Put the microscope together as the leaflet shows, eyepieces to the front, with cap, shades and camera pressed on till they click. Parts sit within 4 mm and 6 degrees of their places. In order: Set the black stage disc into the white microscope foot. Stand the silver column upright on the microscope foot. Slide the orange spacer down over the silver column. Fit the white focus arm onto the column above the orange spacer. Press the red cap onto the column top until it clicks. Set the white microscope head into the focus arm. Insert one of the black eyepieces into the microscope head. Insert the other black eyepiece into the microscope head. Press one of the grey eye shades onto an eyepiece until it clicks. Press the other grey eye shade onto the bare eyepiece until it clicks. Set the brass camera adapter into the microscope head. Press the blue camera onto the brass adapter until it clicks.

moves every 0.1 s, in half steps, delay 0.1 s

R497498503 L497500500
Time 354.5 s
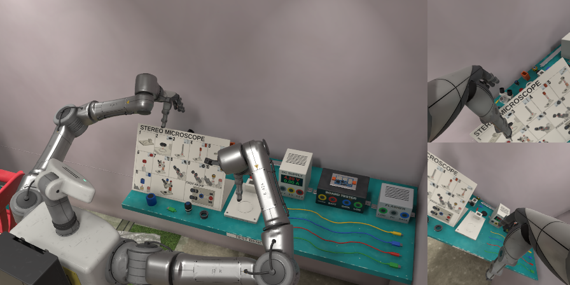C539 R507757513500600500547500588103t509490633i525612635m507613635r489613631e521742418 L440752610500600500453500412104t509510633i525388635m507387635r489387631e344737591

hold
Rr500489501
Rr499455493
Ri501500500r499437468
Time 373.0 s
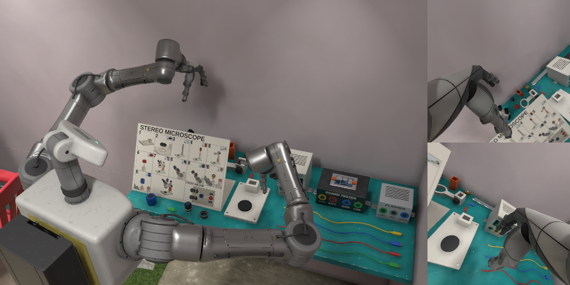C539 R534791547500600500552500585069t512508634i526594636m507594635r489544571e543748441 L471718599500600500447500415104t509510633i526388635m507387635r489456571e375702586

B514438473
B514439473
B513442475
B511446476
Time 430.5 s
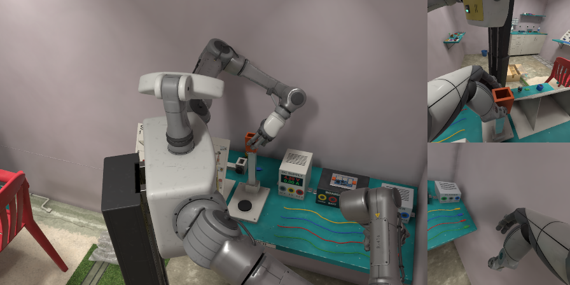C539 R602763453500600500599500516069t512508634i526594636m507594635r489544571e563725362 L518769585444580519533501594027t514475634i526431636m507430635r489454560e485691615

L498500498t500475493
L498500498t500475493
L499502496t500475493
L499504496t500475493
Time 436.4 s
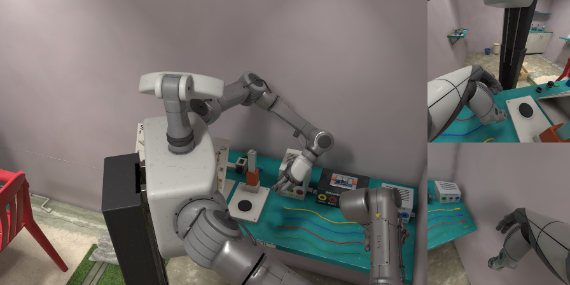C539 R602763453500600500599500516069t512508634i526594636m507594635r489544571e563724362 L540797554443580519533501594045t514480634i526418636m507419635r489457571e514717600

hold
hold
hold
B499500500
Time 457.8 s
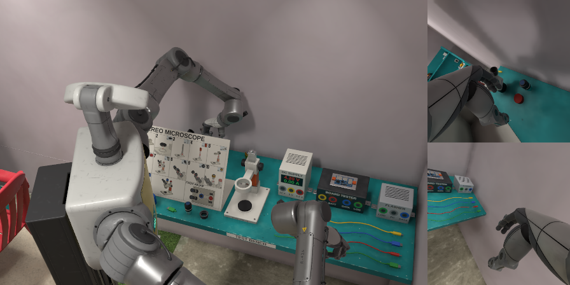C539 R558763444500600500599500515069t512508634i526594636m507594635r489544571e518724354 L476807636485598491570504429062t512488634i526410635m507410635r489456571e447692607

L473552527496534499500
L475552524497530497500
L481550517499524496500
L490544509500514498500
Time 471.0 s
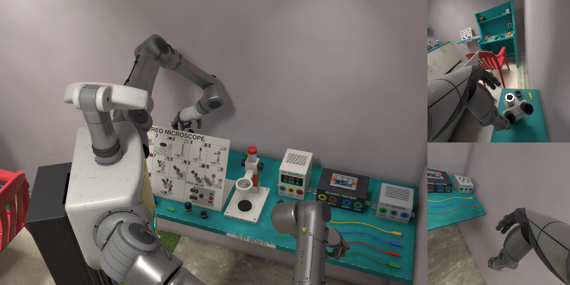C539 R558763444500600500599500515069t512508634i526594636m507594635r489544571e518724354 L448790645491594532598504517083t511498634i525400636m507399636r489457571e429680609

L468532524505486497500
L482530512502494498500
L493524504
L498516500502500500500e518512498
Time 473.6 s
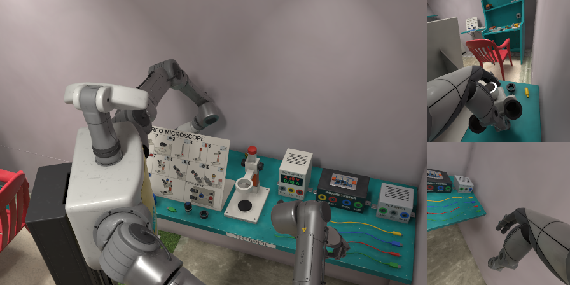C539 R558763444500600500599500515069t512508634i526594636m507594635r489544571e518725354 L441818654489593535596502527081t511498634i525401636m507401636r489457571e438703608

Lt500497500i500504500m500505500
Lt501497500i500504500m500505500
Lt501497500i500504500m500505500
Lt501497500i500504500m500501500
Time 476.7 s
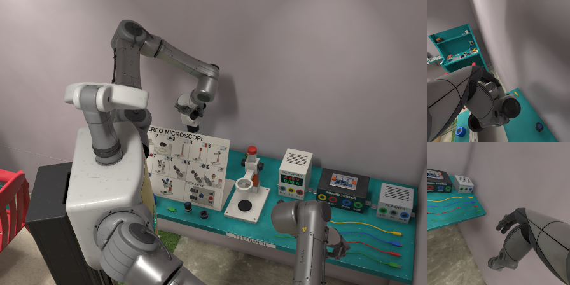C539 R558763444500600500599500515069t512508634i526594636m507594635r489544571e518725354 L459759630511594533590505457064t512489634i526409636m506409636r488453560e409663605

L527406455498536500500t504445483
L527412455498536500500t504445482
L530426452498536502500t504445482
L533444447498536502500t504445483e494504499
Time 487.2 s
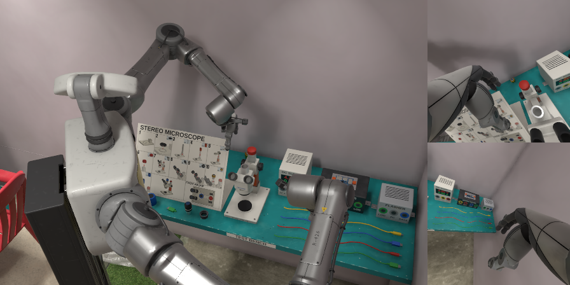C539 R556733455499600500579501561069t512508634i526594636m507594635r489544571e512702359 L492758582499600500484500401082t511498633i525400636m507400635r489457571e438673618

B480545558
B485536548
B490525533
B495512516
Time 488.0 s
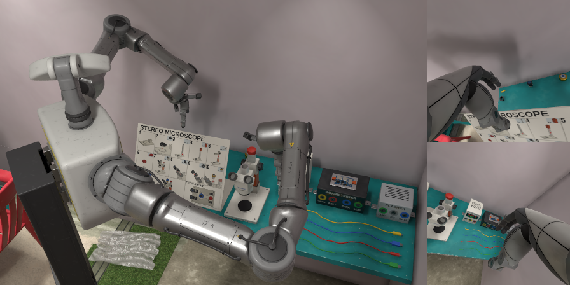C539 R540733503499600500565501576069t512508634i526594636m507594635r489544571e514702401 L452757615499600500504500400081t511498633i525400636m507400635r489457571e391672641

hold
hold
hold
hold
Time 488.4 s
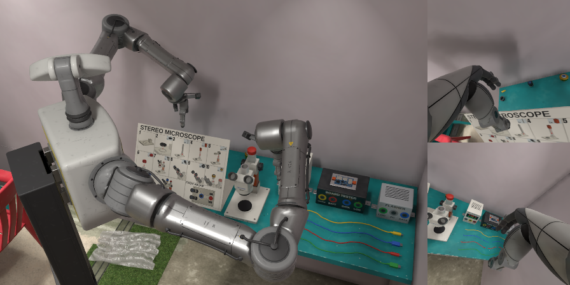C539 R538732505500600500565500576069t512508634i526594636m507594635r489544571e515702401 L450757616500600500504500400081t511498633i525400636m507400635r489457571e389672641

hold
hold
E488501
E465504
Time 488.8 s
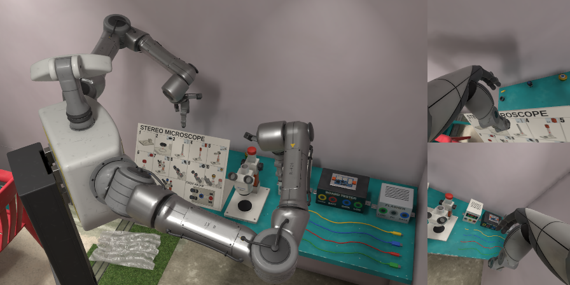C539 R539733504499600500565501576069t512508634i526594636m507594635r489544571e515702401 L451757615499600500504500400081t511498633i525400636m507400635r489457571e390672641

E432509
E400513
E374517
E357519
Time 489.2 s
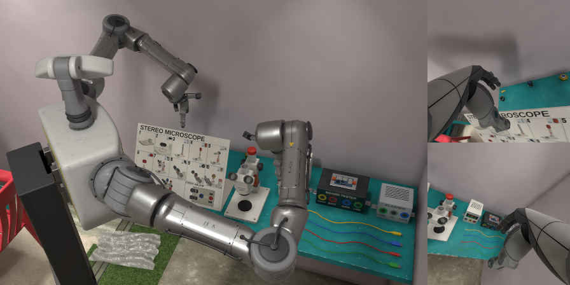C539 R539732504499600500565501576069t512508634i526594636m507594635r489544571e515702401 L451757616499600500504500400081t511498633i525400636m507400635r489457571e390672641

E351520
E357519
E373517
E399514
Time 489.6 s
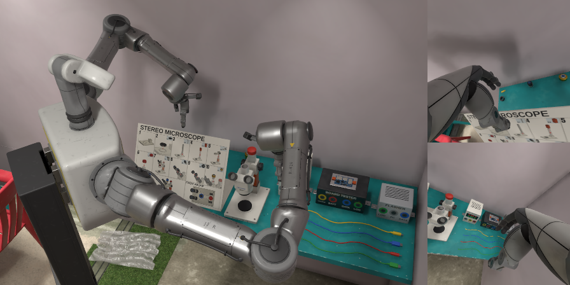C539 R539733504499600500565501576069t512508634i526594636m507594635r489544571e515702401 L451757616499600500504500400081t511498633i525400636m507400635r489457571e390672641

E434509
hold
hold
hold
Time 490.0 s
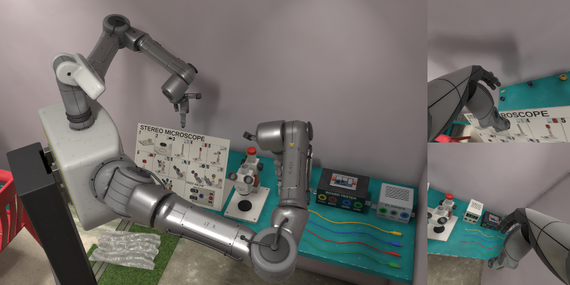C539 R539733504499600500565501576069t512508634i526594636m507594635r489544571e515702401 L451757616499600500504500400081t511498633i525400636m507400635r489457571e390672641

hold
hold
hold
L495502497t500498500
L490506481t501495500i500503500m500504500
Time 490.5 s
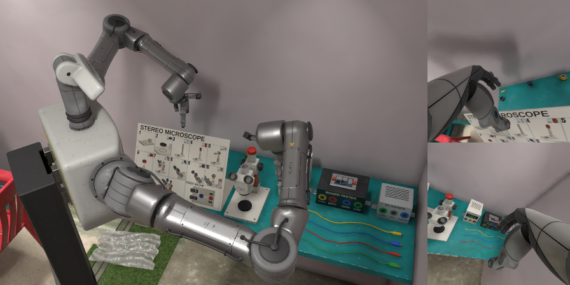C539 R539733504499600500565501576069t512508634i526594636m507594635r489544571e515702401 L451757616499600500504500400081t511498633i525400636m507400635r489457571e390672641

L483512460t501492500i500507500m500508500
L477520436t502490500i500510500m500510500
L474530419500502500500t501494500i500510500m500505500
L479544415500506500500t501495500i500504500m500505500e599536474
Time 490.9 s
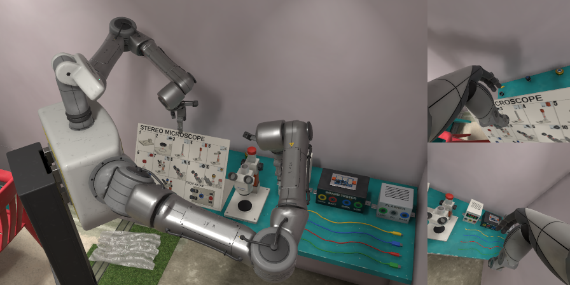C539 R539732504499600500565501576069t512508634i526594636m507594635r489544571e515702401 L447760605500600500504500400064t512489634i525409636m507409635r489457571e395675640

L486556418500510500500t500499500i500499500m500501500e611530463
L494566425499514502500t501487499i500505499m500507499r500500499e614532453
L497574431497516501500t500499500i500502500m500501500r500500501e603548449
L502580436498518499500t500492500i500504500m500504500r499500500
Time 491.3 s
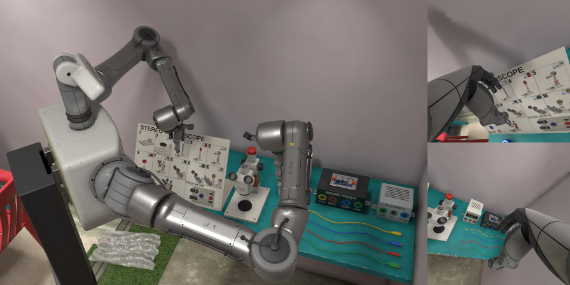C539 R539733504499600500565501576069t512508634i526594636m507594635r489544571e515702401 L446773587499600501495501400052t513482633i525413635m507414635r489457571e416683634

L504584439498520499500t499505501i500499501m500499501r500500501
L505584442500522500500i500499500
L505582442500522500500i500499500
L508582441498520499500
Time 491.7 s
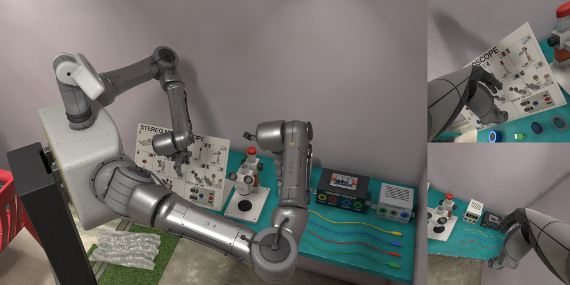C539 R539732504499600500565501576069t512508634i526594636m507594635r489544571e515701401 L447791574499600501480500402054t513484634i525413636m507414636r489457571e432699623

L507582443499520497500
L505576451499518497500
L502568461498514499500e534542448
L500554478498508499500e535516453
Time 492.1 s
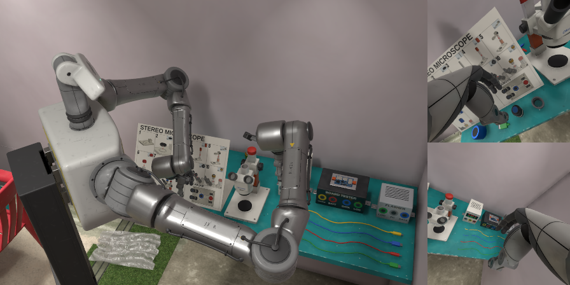C539 R539733504499600500565501576069t512508634i526594636m507594635r489544571e515701401 L450808562500600500467500406055t513485634i525413636m507414636r489457572e440715612

L500540491500504500500e521512468
L498528499e507510486
L496520500
L495512502
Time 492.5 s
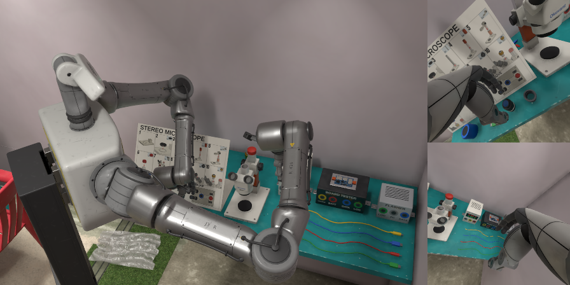C539 R539733504499600500565501576069t512508634i526594636m507594635r489544571e515702401 L450817560500600500464500407055t513485634i525413636m507414636r489457572e444719605

L497508501
L497504501
hold
hold
hold
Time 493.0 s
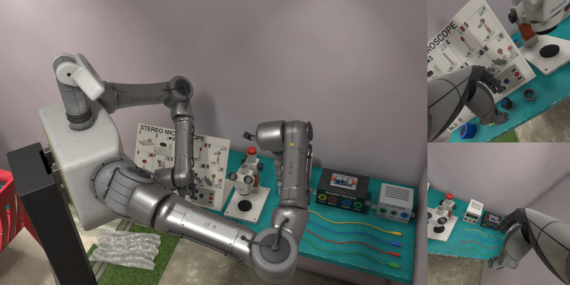C539 R539733504499600500565501576069t512508634i526594636m507594635r489544571e515702401 L450818560500600500464500407055t513485634i525413636m507414636r489457572e444720605

hold
hold
L496502503
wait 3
L497512501t501496500i500503500m500504500
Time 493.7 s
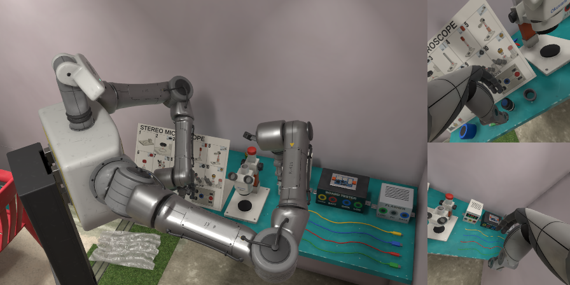C539 R539733504499600500565501576069t512508634i526594636m507594635r489544571e515702401 L450818560500600500464500407055t513485634i525413636m507414636r489457572e444720605

L497526501t501494500i500505500m500505500
L497534501i500505500m500505500
L496534500499500497500t501495500i500505500m500505500
L496528500t501496500i500505500m500505500
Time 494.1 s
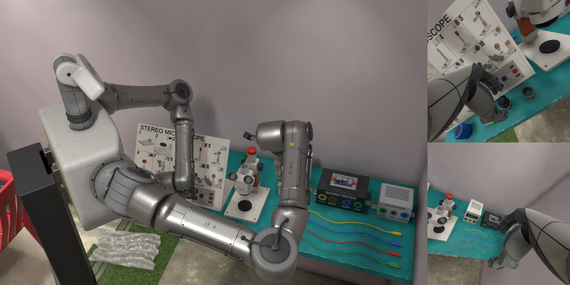C539 R539733504499600500565501576069t512508634i526594636m507594635r489544571e515702401 L450824560500600500464500407045t514480634i525418636m507419636r489457572e443723604

L498520499t501496500i500505500m500505500
L498510499t501496500i500505500m500506500
Lt501496500i500505500m500505500
Lt501496500i500505500m500506500
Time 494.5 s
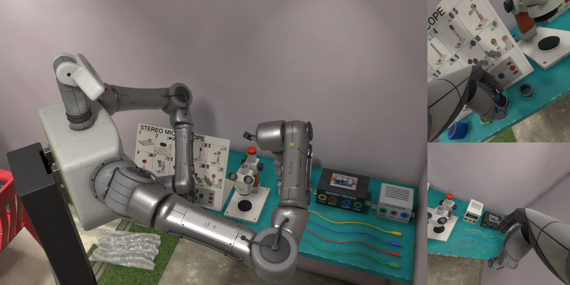C539 R539732504499600500565501576069t512508634i526594636m507594635r489544571e515702401 L450828560501600500464500407034t514475634i525424636m507425636r489457572e443726603

Lt501496500i500506500m500506500
Lt501496500i500506500m500506500
Lt501496500i500506500m500501500
Lt500501500i500506500
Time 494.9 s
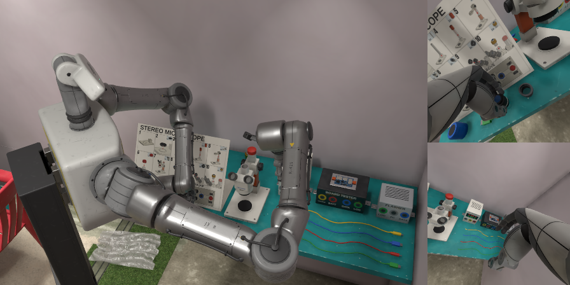C539 R539733504499600500565501576069t512508634i526594636m507594635r489544571e515702401 L450827560501600500464500407025t515472634i526431636m507431636r489457572e443726603

Lt500495499i500502499m500504498
Lt501489497i499504498m500507497r500500497
Lt501488497m500506498
Lt501487497i499505498m500506498r500500497
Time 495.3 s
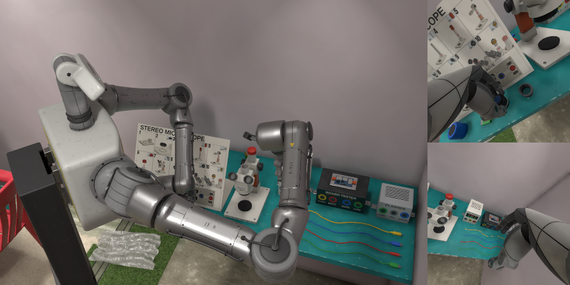C539 R539733504499600500565501576069t512508634i526594636m507594635r489544571e515702401 L450827560501600500464500407023t515471634i526432635m507432635r489457570e443726603

Lt501487497r500500497
L497498501t501487497i499506498m500507497r500500497
L497480501t501487497r500500497
L498458499501502498500t501487497r500500497
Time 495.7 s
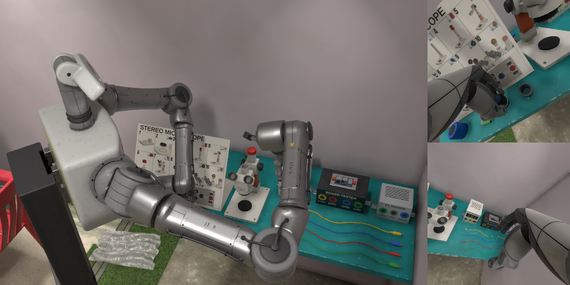C539 R539733504499600500565501576069t512508634i526594636m507594635r489544571e515702401 L450827560501600500464500407023t515471634i526432635m507431635r489457566e443726603

L505446496504506500500t501486497r500499497
L513438493511512501500t501485496i499507498m500508497r500499497
L523430485515518501500t501483495r500499497e553436458
L531422480519524503500t501482495i499508498m499509497r500499498e565420435
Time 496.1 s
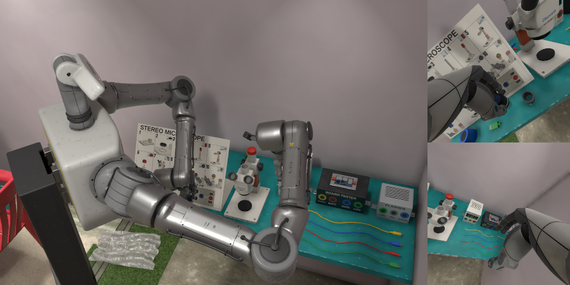C539 R539732504499600500565501576069t512508634i526594636m507594635r489544571e515702401 L452814559501600505458505409022t515471634i526432635m507432635r489456563e447719603

L535418480523526503500t501483495e570402421
L535416480523526503500t501483496r500498499e560398418
L536420478523526503500t501483495e544410428
L539426477523528503500t501483495
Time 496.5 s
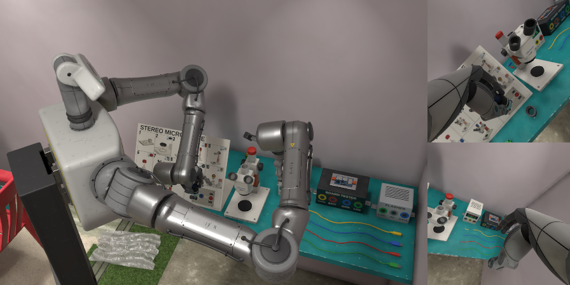C539 R539733504499600500565501576069t512508634i526594636m507594635r489544571e515702401 L461796555501598521441518421022t515470634i526432635m506432635r489454561e460699587

L546432476523528503500t501483495
L552440473523526503500t501483495
L559448469523526503500t501483495
L564456468521528502500t501483495
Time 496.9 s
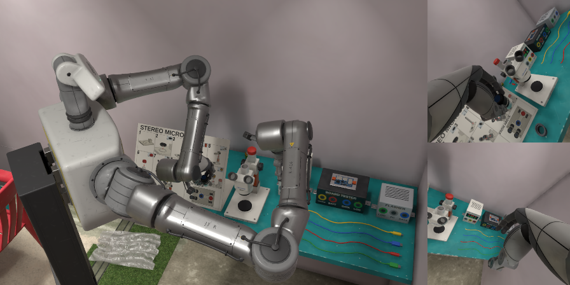C539 R539732504499600500565501576069t512508634i526594636m507594635r489544571e515702402 L472782550505593537426528439022t515470634i526432635m506432636r489453560e466683574

L568462465521528502500t501483495
L573468463522528500500t501483495
L576470462522528500500t501483495
L575472464521526502500t501484495e502484465
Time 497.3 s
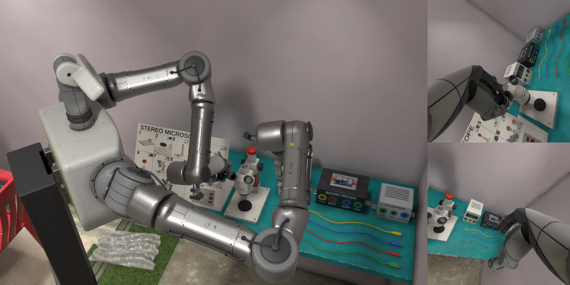C539 R539733504499600500565501576069t512508634i526594636m507594635r489544571e515702402 L489773543512585551415535462022t515470634i526432635m506432636r489453560e467673561

L568478468520524501500t501484495e502494474
L562484476516522499500t501484495
L544500493511516501500t501483495
L527514509504508500500t501483495
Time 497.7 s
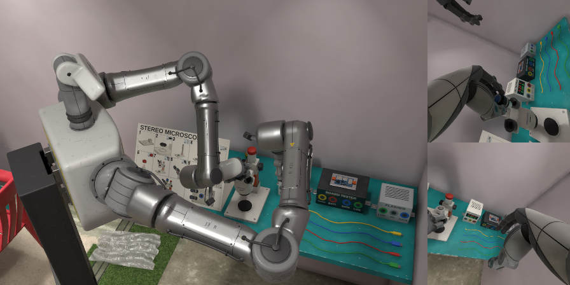C539 R539733504499600500565501576069t512508634i526594636m507594635r489544571e515702402 L504769537520578560409538482022t515470634i526432635m506432636r489453560e468669554

L510518516501504498500t501484495
L502514514t501484495
L497510510t501484496
L499508506t501484496
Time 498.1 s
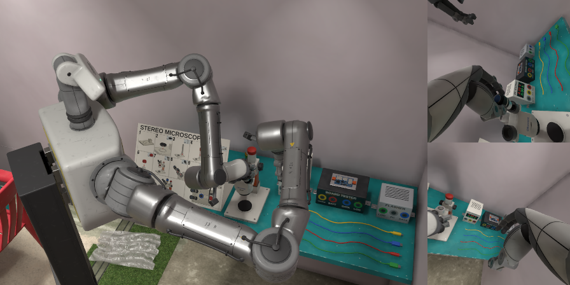C539 R539733504499600500565501576069t512508634i526594636m507594635r489544571e515702402 L507772539522577561409538485022t515470634i526432635m506432636r489453560e468670554

Lt501484496
Lt501483496
Lt501483495
Lt501483495
Lt501483495
Lt501484495
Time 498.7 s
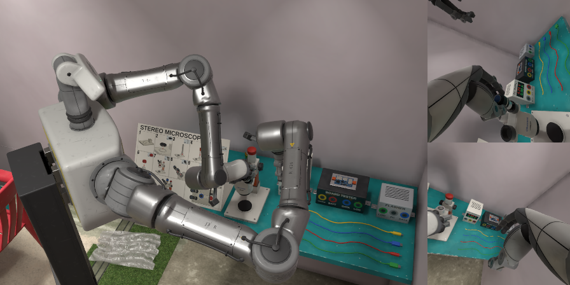C539 R539733504499600500565501576069t512508634i526594636m507594635r489544571e515702402 L507773540522577560409538485022t515470634i526432635m506432636r489453560e468671554

Lt501484495
L495502502t501484496
L495504502503500499500t501484496
L496504500504500497500t501484496
L496504500504500497500t501483495i498508497
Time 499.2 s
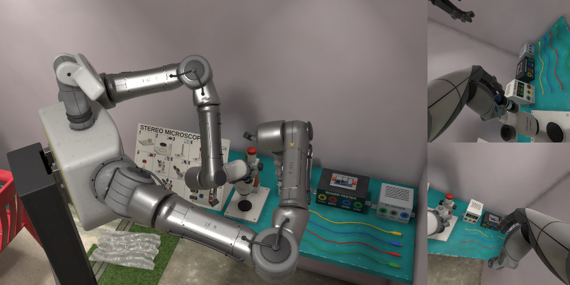C539 R539733504499600500565501576069t512508634i526594636m507594635r489544571e515702402 L507773540522576561409538485022t515470634i526433635m506432636r489453560e468671554

L496506500503500499500t501483495
L495506502503500499500t501483495
L495504502503500499500t501483496
L496502503t500483496
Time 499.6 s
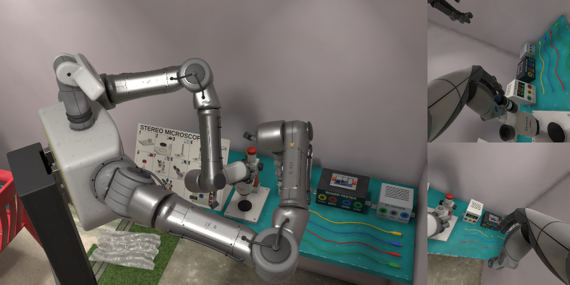C539 R539733504499600500565501576069t512508634i526594636m507594635r489544571e515702402 L507774540523574563409539486022t515470634i526432635m506432636r489453560e469673552

L497504505t500483496
L498508508t500483495
L498508508t500483495
L499506506t500483495
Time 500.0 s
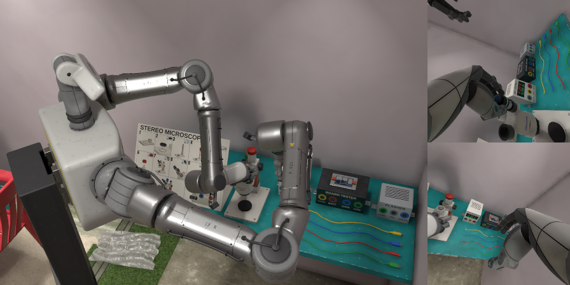C539 R539733504499600500565501576069t512508634i526594636m507594635r489544571e515702402 L507776541523574563409540486022t515470634i526432635m506432636r489453560e469674552

L499506506t500483496
L499508506t500483496
L498508508t500483495
L498506508t500483495
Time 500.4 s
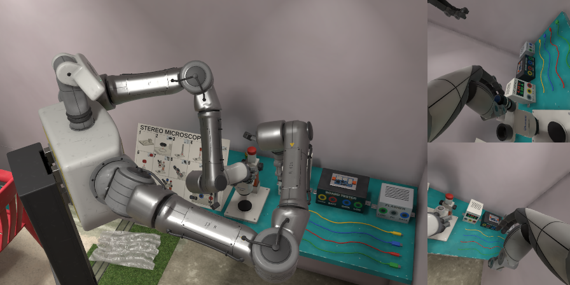C539 R539733504499600500565501576069t512508634i526594636m507594635r489544571e515702402 L508777542523574563409540486022t515470634i526432635m506432636r489453560e469675553

L498506508t500483495
L499508506t500483495
L499508506t500483495
L499506506t500483495
